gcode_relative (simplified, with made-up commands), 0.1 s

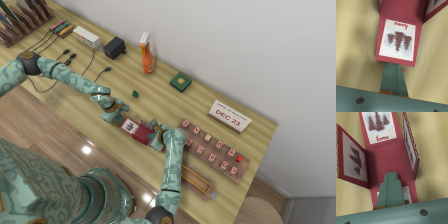R 496 -131 893, -14 61 -78, 97 23 0, 0. L 458 25 911, 5 -25 -97, -98 -21 1, 0. Base. Camera 337 -372 1734, 34 28 -90, 66 -75 1

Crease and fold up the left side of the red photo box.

T1 G91 G1 X0.0 Y0.0 Z0.0 A0.0 B-0.2 C-0.1 S0.0
T2 G91 G1 X1.9 Y-6.2 Z6.5 A-2.9 B-0.5 C-0.2 S0.0
